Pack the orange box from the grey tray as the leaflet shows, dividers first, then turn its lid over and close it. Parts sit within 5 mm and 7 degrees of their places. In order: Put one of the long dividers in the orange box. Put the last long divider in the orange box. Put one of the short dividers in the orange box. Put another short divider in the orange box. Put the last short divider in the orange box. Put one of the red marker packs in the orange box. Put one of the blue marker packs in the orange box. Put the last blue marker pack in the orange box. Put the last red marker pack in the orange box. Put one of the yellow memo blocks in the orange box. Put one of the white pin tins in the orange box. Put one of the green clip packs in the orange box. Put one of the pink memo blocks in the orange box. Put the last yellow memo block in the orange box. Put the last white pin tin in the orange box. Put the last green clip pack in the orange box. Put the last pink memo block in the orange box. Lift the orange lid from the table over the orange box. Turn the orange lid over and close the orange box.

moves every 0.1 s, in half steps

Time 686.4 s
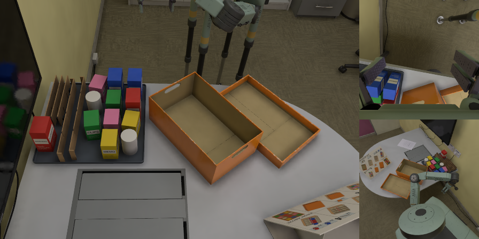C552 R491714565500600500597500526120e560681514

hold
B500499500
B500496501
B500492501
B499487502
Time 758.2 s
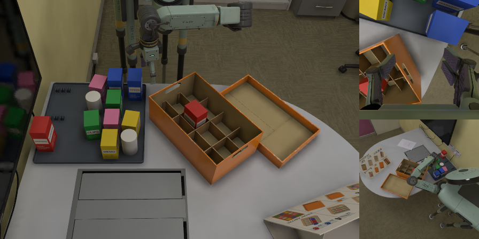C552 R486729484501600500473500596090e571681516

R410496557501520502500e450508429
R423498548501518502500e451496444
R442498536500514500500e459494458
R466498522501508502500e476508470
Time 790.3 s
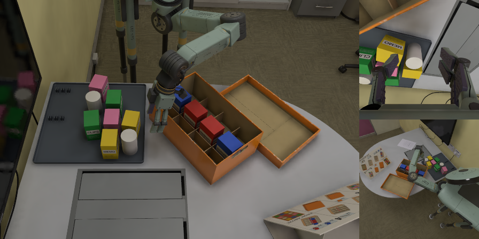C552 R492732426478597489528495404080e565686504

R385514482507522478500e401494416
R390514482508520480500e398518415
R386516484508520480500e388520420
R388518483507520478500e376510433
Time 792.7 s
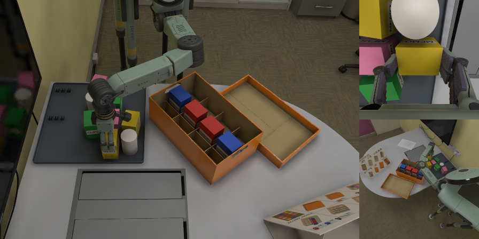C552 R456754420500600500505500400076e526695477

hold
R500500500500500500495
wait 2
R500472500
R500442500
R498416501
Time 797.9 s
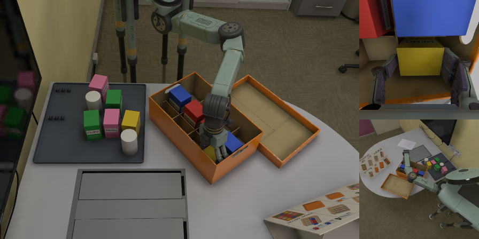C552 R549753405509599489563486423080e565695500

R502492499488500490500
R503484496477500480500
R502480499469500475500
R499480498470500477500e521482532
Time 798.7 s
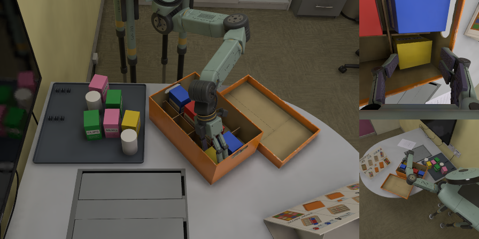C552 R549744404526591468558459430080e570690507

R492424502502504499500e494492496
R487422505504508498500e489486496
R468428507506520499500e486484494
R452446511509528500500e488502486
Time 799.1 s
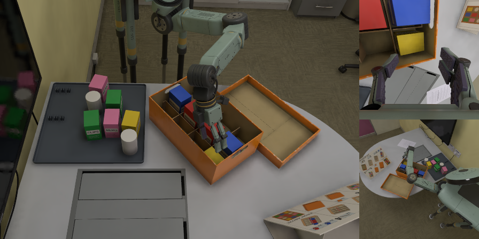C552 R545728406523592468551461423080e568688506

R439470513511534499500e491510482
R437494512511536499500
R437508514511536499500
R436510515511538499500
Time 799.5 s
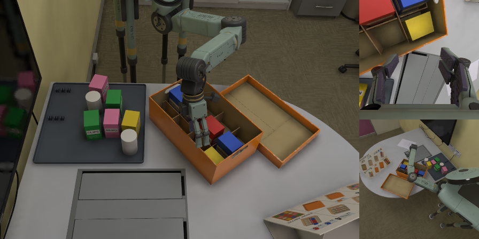C552 R532727409516594471529467410080e566689503

R437508514511536499500
R436508515513538498500
R436508515513538498500
R436510515512538501500
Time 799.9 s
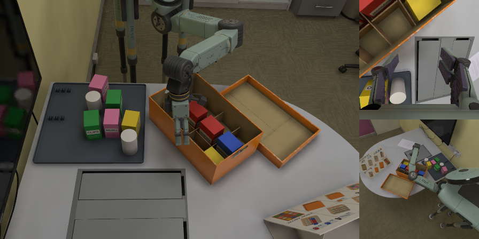C552 R518729412510596475502475403080e563690500

R437508514512536501500
R437508514511536499500
R436508515511536499500
R438510516511536499500
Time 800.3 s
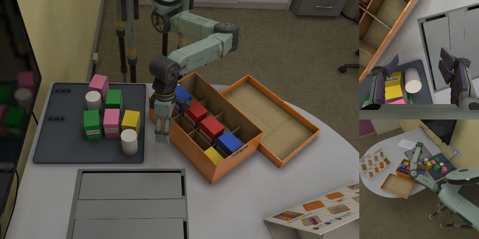C552 R505730415504598481477483404080e559691495

R438508516511536499500e471498479
R436508515511536499500e466494477
R436506515511536499500e465500475
R436508515512538501500
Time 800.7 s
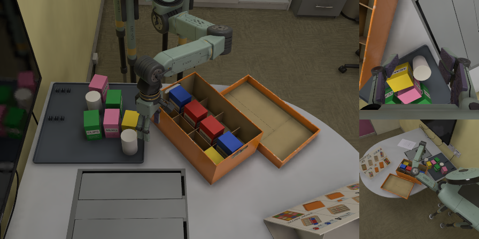C552 R492732418501599488452490413080e552691490

R438510516512536501500
R438510516511536499500
R440508515511536499500
R442506514511534499500
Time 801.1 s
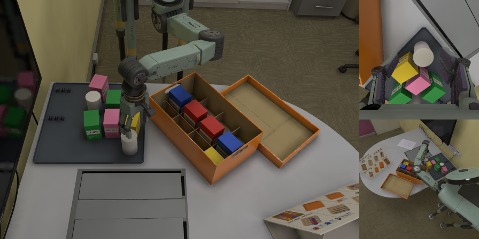C552 R479734421500600496431497428080e544693485

R452506511509528500500
R466504508506518499500
R484502504502510499500
R494500501500504500500
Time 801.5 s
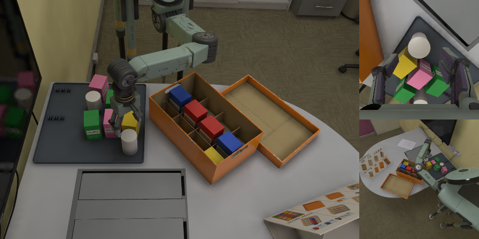C552 R473735423500600500422500437080e538693482

hold
hold
R502526499500500500493
R502552499
R502566499
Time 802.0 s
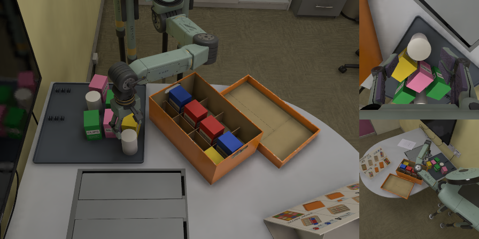C552 R473740422500600500422500437080e539696482

R500562500
R500552500
R500542500
R500524500
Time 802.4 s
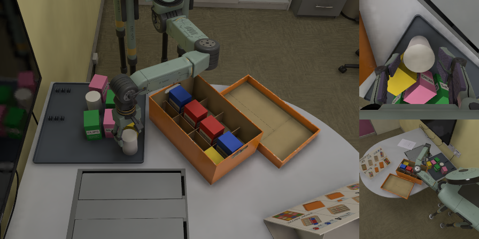C552 R473750422500600500422500437073e541701481

hold
hold
hold
R500500500500500500481
hold
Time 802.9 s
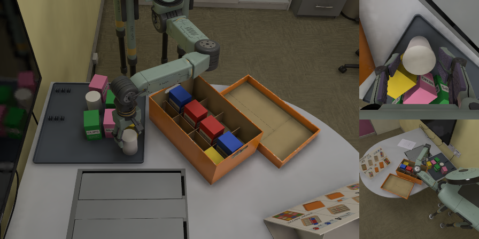C552 R473752422500600500422500437073e541702481

hold
hold
hold
hold
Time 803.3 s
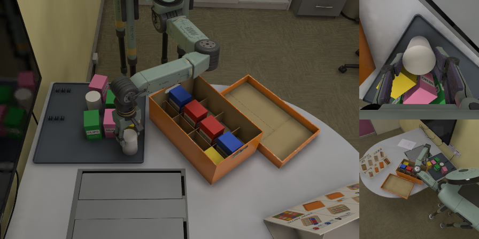C552 R473752422500600500422500437058e541702481

hold
hold
R500470500
R503440501
R507414501500504500500
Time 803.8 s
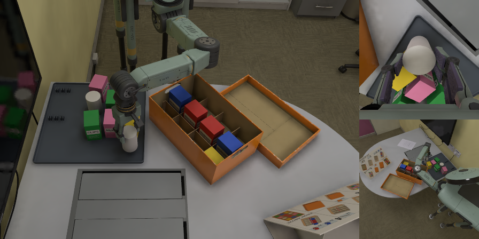C552 R474744423500600500422500437058e541699481

R513408500500510500500
R527412500500520500500
R540424500500530500500
R551446499500536500500
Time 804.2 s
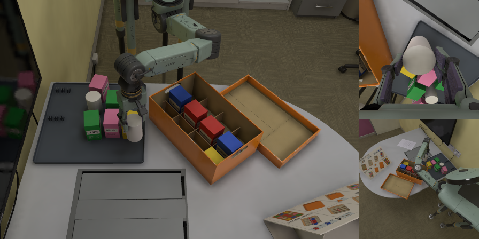C552 R480727422500600500413500451058e541691484

R555464499500538500500e524498512
R555476499500540500500
R555478499500540500500
R554478500500540500500
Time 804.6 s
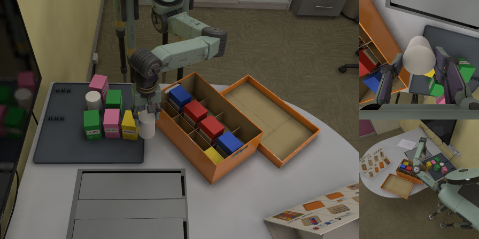C552 R491722422500600500403499477058e546691487

R552478501500538500500
R554478500499538498500e523482522
R554478500499538498500e519474524
R554476500500540500500e518480522
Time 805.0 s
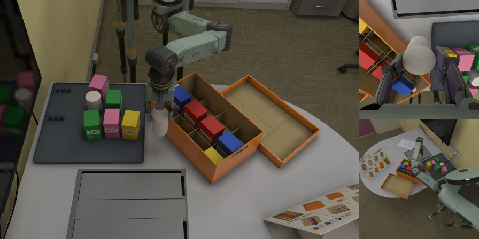C552 R503717422500600500400500505058e551688491

R554478500500538500500
R553478498500538500500
R554478500499538498500
R552478501499540498500
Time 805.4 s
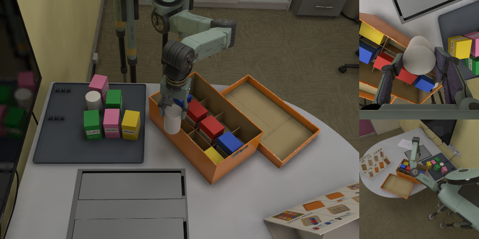C552 R514713422500600500405500533058e555686494

R554478500500540500500
R554478500502538499500
R553478498500538500500
R554478500500540500500
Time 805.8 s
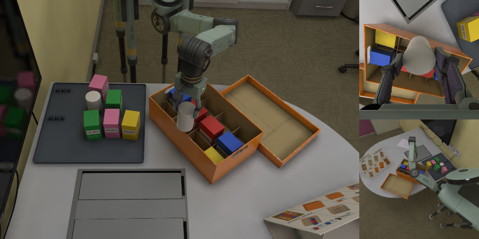C552 R523709422500600500416500555058e557686497

R554482500500538500500e509480518
R549500500499536498500e514486520
R543518501499532498500e522504516
R530536501500522500500e523520511
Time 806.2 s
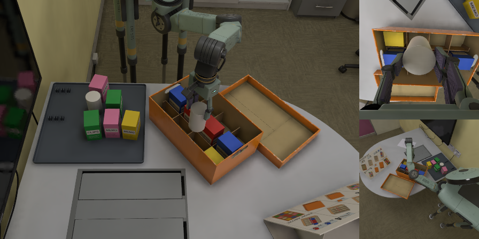C552 R535709422500600500435500576058e560684500

R513540498
R502526499
hold
hold
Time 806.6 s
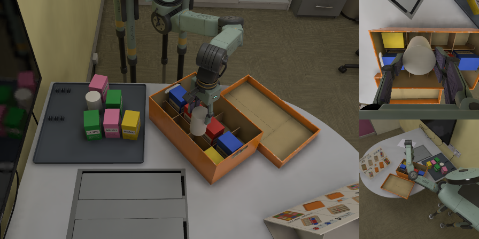C552 R535714422500600500436500577058e562687501

R500500500
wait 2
R501528502
R501558502
R503584501e526530511
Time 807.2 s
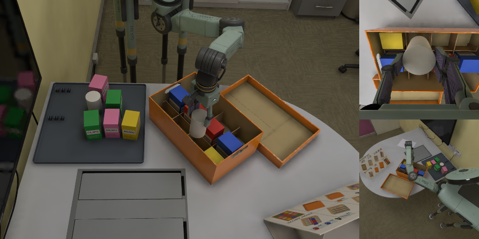C552 R535720422500600500436500577058e565690501

R500590500e523520515
R501594502
R500590500
R500586500
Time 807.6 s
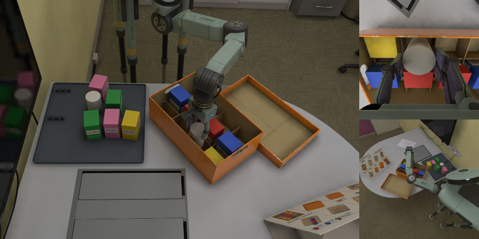C552 R536739422500600500436500577058e569696504

R500576500
R500558500
R498538501
R500516500
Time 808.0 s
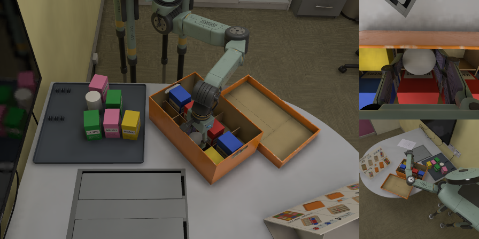C552 R535752422500600500436500577058e572702504

R501504502
hold
hold
R500500500
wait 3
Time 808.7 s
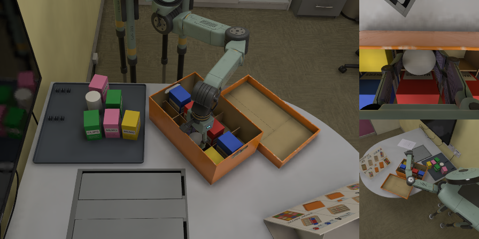C552 R535752422500600500436500577058e572703504

R500500500500500500510
R500500500500500500509
hold
hold
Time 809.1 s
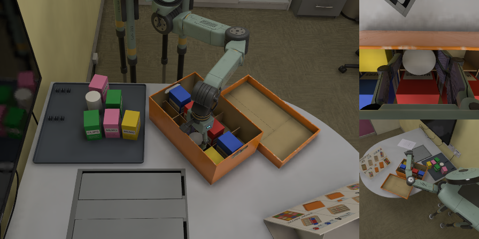C552 R535752422500600500436500577067e572703504

R500498500
R500478500
R500452500
R500430500
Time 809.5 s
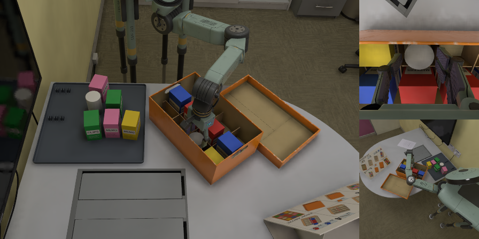C552 R536746422500600500436500577067e571700504

R498420501500502500500
R481424512500506500500
R456434524500510500500
R430460540500514500500
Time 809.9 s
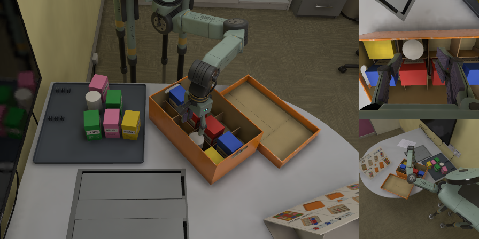C552 R530731425500600499440500580067e569693504

R411484550502520499500
R403502556502522499500
R399506558500522500500
R403506556501522502500
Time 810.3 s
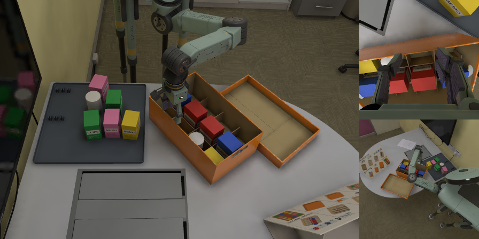C552 R510731437501600499453501588067e567690504

R398504556501522502500
R400504555501522502500
R403504556501522502500
R401506557503522501500
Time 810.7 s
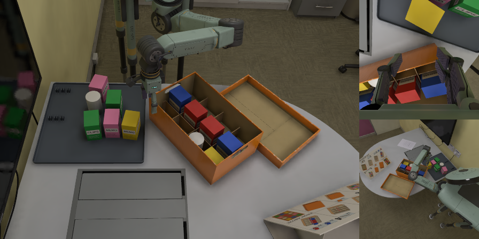C552 R489732449500600499468501595067e563689500

R398506556502522499500
R400504555500522500500
R401504557501524502500
R405504555501522502500
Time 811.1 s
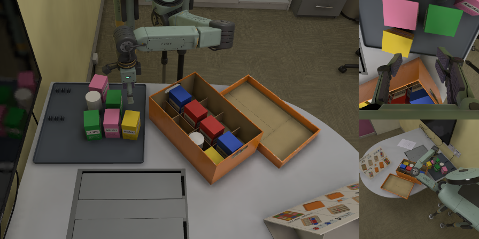C552 R469733460501600500484500599067e553687493

R404504553501522502500
R423504543501516502500
R445502533501512502500
R471502517
